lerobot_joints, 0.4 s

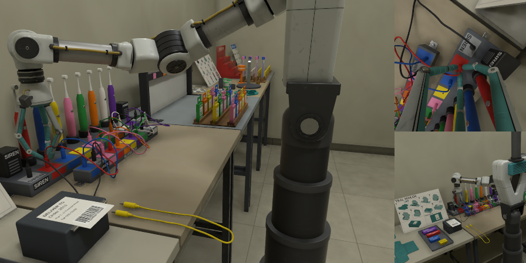R joints 59 0 -57 59 46 -98 47, 674 15 72, 0 -1 -100, 100 -1 0, 13, tips 0 -13 199, 11 6 199, -11 6 199. Torso joints 432. Base. Camera 45 644 391, 28 -91 -31, -96 -29 -1
{"j1.pos": 59.4, "j2.pos": 0.4, "j3.pos": -57.1, "j4.pos": 59.5, "j5.pos": 46.3, "j6.pos": -98.0, "j7.pos": 47.2, "grip.pos": 8, "thumb_x.pos": 0.0, "thumb_y.pos": -13.5, "thumb_z.pos": 199.1, "index_x.pos": 11.3, "index_y.pos": 6.4, "index_z.pos": 198.7, "middle_x.pos": -11.2, "middle_y.pos": 6.1, "middle_z.pos": 198.9, "t1.pos": 431.9, "forward.pos": 0.0, "left.pos": 0.0, "turn_left.pos": 0.0}

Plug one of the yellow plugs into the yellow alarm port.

{"j1.pos": 59.4, "j2.pos": 0.9, "j3.pos": -56.9, "j4.pos": 60.8, "j5.pos": 46.4, "j6.pos": -98.6, "j7.pos": 46.9, "grip.pos": 13, "thumb_x.pos": 0.0, "thumb_y.pos": -17.6, "thumb_z.pos": 199.8, "index_x.pos": 15.3, "index_y.pos": 8.4, "index_z.pos": 199.7, "middle_x.pos": -15.2, "middle_y.pos": 9.1, "middle_z.pos": 199.8, "t1.pos": 432.0, "forward.pos": 0.0, "left.pos": 0.0, "turn_left.pos": 0.0}
